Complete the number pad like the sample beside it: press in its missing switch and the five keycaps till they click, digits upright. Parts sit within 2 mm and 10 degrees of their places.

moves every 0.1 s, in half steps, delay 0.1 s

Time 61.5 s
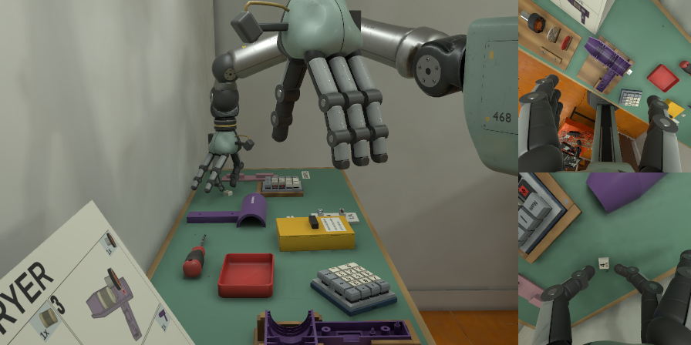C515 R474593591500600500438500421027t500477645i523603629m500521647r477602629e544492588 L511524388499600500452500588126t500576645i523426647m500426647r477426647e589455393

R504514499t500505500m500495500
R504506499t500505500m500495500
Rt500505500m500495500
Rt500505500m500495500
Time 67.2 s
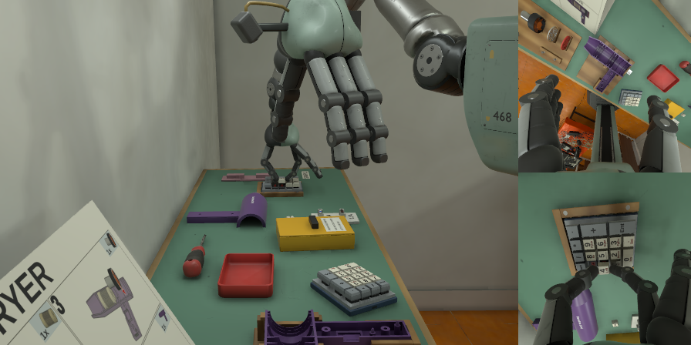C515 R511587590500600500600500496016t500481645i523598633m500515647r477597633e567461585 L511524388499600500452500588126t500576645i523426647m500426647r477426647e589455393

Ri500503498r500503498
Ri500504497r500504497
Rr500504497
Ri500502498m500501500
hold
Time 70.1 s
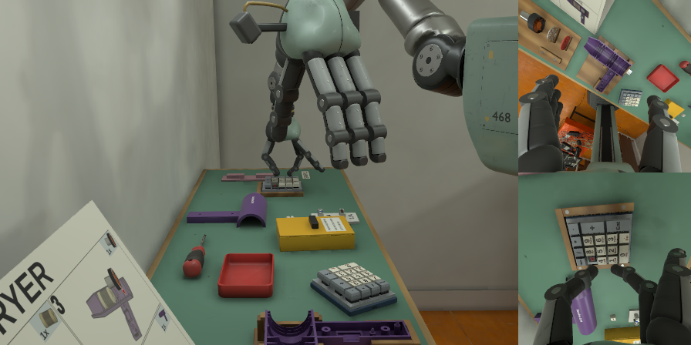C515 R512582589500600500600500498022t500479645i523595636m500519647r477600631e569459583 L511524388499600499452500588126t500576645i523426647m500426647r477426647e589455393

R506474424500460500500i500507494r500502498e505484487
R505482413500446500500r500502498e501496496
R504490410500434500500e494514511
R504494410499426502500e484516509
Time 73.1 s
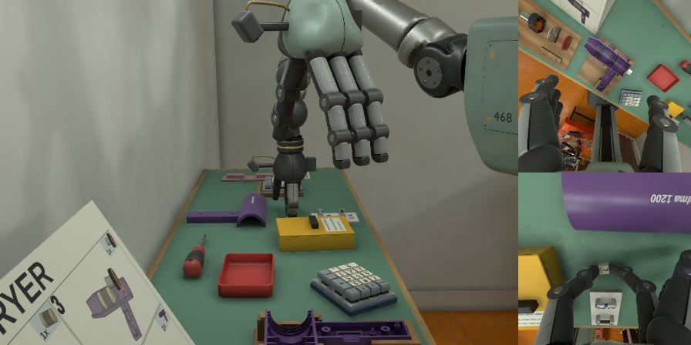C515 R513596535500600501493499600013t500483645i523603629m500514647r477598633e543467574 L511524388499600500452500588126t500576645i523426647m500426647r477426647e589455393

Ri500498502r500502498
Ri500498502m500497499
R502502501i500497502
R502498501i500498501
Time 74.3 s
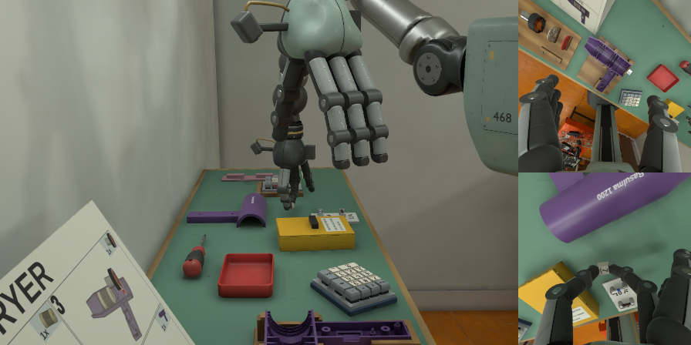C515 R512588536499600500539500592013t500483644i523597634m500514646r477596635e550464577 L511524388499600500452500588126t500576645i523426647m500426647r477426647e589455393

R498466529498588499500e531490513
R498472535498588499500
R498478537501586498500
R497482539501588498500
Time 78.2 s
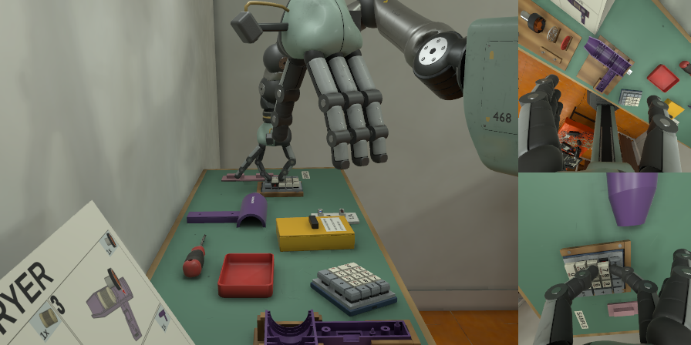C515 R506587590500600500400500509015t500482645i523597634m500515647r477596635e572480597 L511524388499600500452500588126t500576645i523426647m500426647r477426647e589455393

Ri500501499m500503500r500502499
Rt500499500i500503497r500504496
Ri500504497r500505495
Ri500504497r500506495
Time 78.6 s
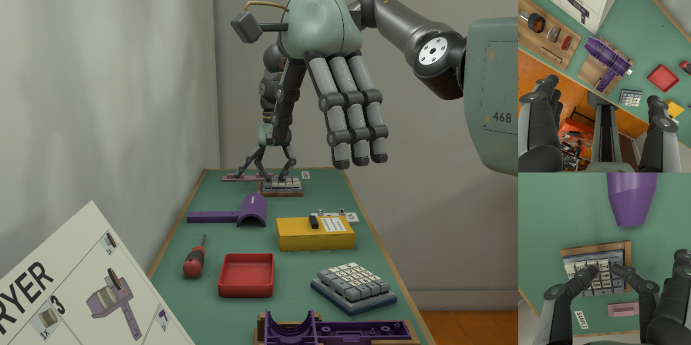C515 R506587590500600500400500509020t500480645i523598632m500518647r477597634e572480597 L511524388499600500452500588126t500576645i523426647m500426647r477426647e589455393

Ri500503498
hold
Rt500501500m500498500
R501496498t500504500m500495500
R499494497i500501499
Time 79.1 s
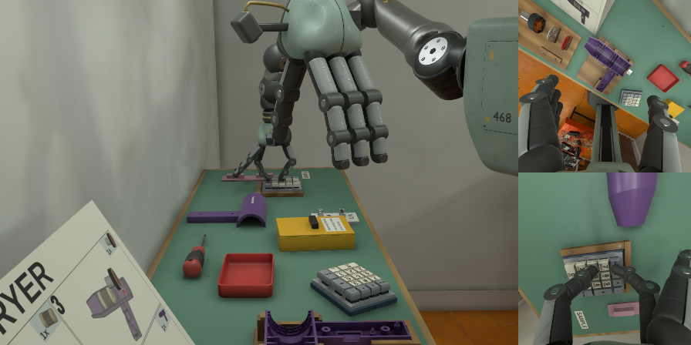C515 R506587590500600500400500509020t500480645i523602630m500518647r477602629e572480597 L511524388499600500452500588126t500576645i523426647m500426647r477426647e589455393

Rt500504500m500495500
R500496500t500504500m500495500
R502498501t500504500m500495500
R503500499t500504500m500495500
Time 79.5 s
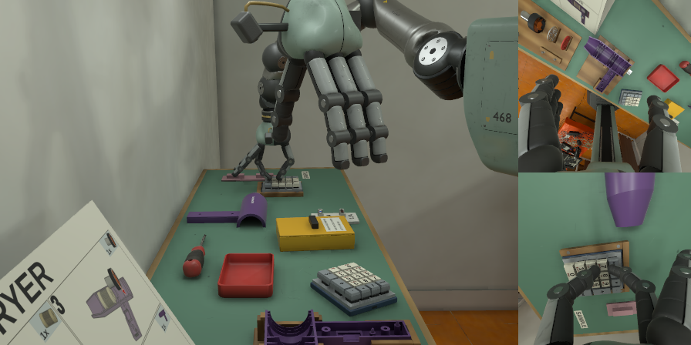C515 R505587590500600500400500509010t500484645i523601630m500512647r477602629e572480597 L511524388499600500452500588126t500576645i523426647m500426647r477426647e589455393

R503504499t500504500m500495500
R503506499t500504501m500495500
R503510499t500504501
R503512499t500505500
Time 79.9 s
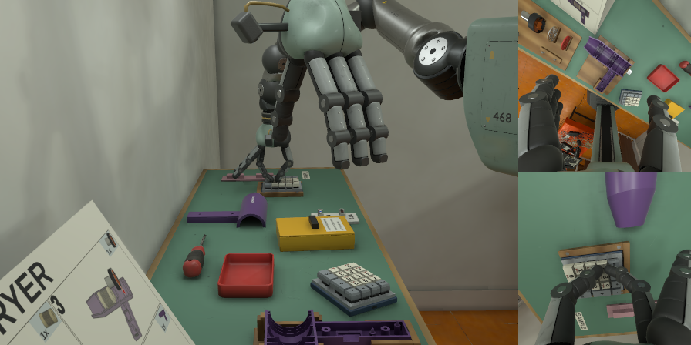C515 R505588590500600500400500509000t500489645i523601631m500507647r477602629e571480597 L511524388499600500452500588126t500576645i523426647m500426647r477426647e589455393

R502518501t500502499
R502522501t500505497i500500499m500491496r500499501
R502522501t500509496i500497502m500485493r500496503
Rt500511495i500494505m500482491r500493506
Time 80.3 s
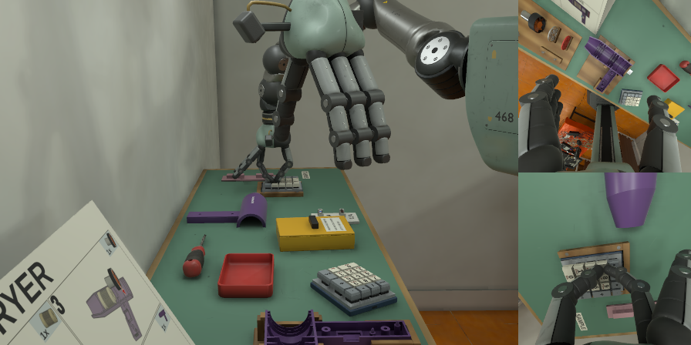C515 R505588590499600501400499509000t500489645i523601631m500506647r477602630e571481597 L511524388499600500452500588126t500576645i523426647m500426647r477426647e588455394

Ri500494505r500493505
Ri500495503r500494505
R504518499i500497502m500483492r500495504
R504502499t500503498i500501499m500493496r500499500
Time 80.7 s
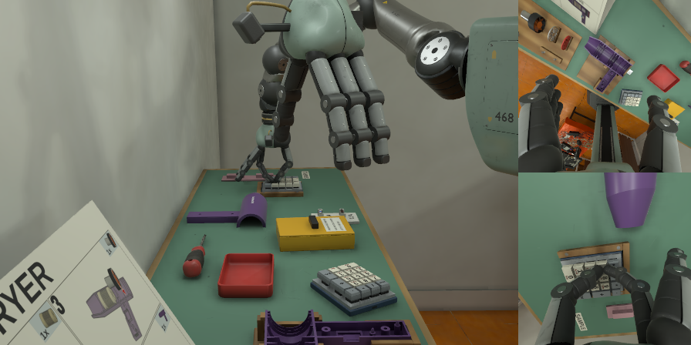C515 R505588590499600500400499509000t500489644i523591638m500506646r477595636e571481597 L511524388499600500452500588126t500576645i523426647m500426647r477426647e588455394

R504484499t500488500i500508494m500513500r500505496
R503458499t500477500i500510492m500526500r500508493
R505434493t500477501i500509492m500528501r500510492
R505418485i500506495
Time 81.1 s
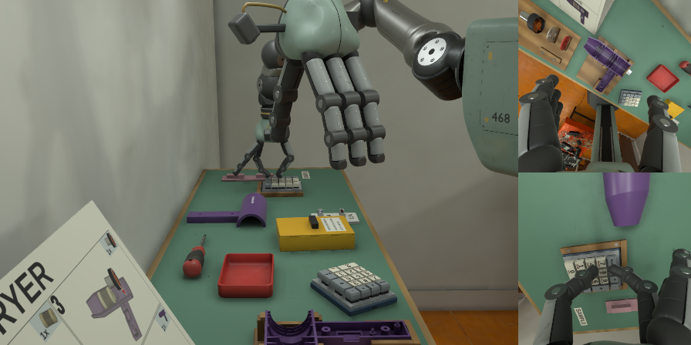C515 R504583590500600500400500509024t500477645i523598633m500520646r477596635e572479597 L510524389500600499452500588126t500576645i523426647m500426647r477426647e588455394

R501410479r500506494
R499412472m500503500r500503497e504452476
R498422470e500444468
R497438471r500504497e498460476
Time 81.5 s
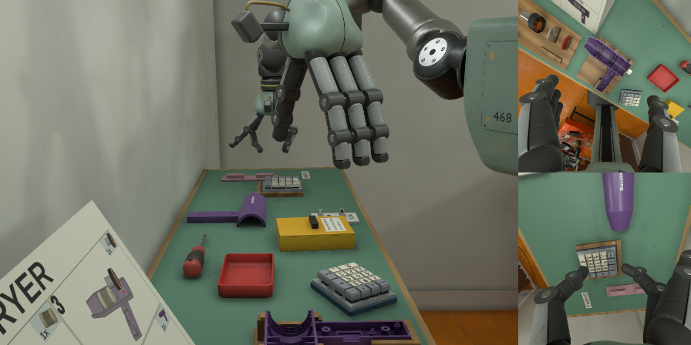C515 R504564585500600501400499509049t500466645i523603629m500533646r477600631e576471594 L511524388499600500452500588126t500576645i523426647m500426647r477426647e589455393

R500456475
R502472484r500503498
R501484492
R501492496
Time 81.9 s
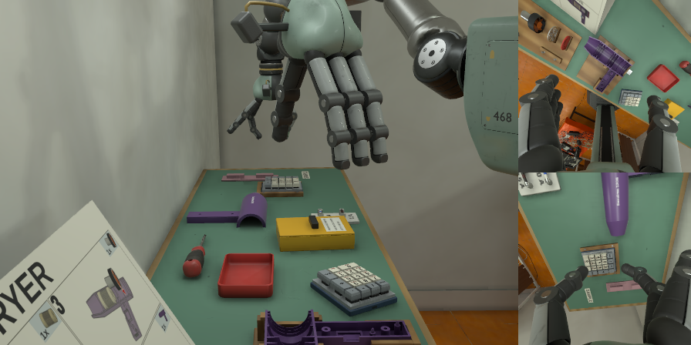C515 R504556580500600500400500509049t500466645i523603629m500533646r477604628e576465590 L511524388499600500452500588126t500576645i523426647m500426647r477426647e589455393

hold
hold
hold
hold
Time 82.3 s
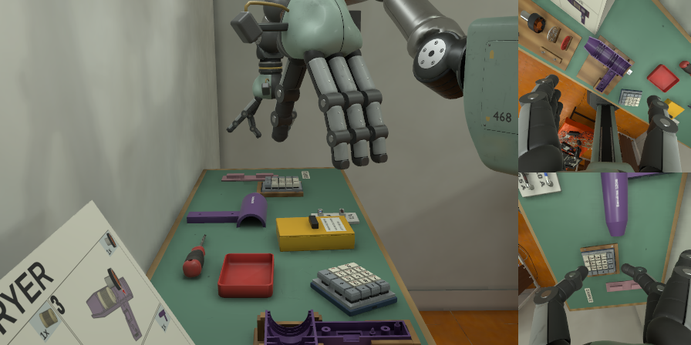C515 R503556580500600500400500509049t500466645i523603629m500533646r477602630e576464590 L511524388499600500452500588126t500576645i523426647m500426647r477426647e589455393

hold
hold
hold
hold
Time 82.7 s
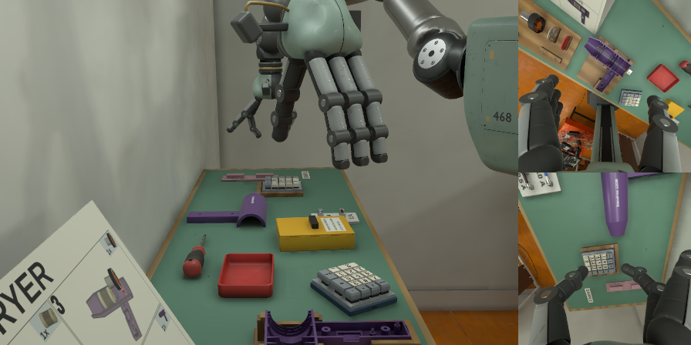C515 R503556580500600500400500509049t500466645i523603629m500533646r477602630e576464590 L511524388499600500452500588126t500576645i523426647m500426647r477426647e589455393

hold
hold
hold
hold
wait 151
done
